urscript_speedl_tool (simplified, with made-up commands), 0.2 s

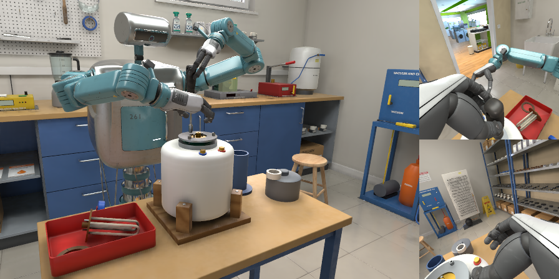R -34 152 838, 19 57 80, 97 0 -24, 46, tips 15 16 124, 21 77 126, 4 77 125. L -56 41 1021, -54 84 -9, -16 0 99, 25, tips 14 -27 124, 23 -68 125, 3 -66 125. Base. Camera 1243, 1 26 97, 100 -3 0

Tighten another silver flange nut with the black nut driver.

right: speedl(in_tool([0.000, 0.000, 0.000, 0.00, 0.00, 0.00]), a=5)
right: rq_move(133)
right: set_thumb([0.000, 0.000, 0.000])
right: set_index([0.000, 0.000, 0.000])
right: set_middle([0.000, 0.000, 0.000])
left: speedl(in_tool([0.003, -0.004, 0.000, -0.51, -0.01, 0.79]), a=5)
left: rq_move(227)
left: set_thumb([0.003, -0.008, -0.005])
left: set_index([-0.003, 0.008, -0.003])
left: set_middle([0.001, 0.007, -0.001])
set_base([0.000, 0.000, 0.00])
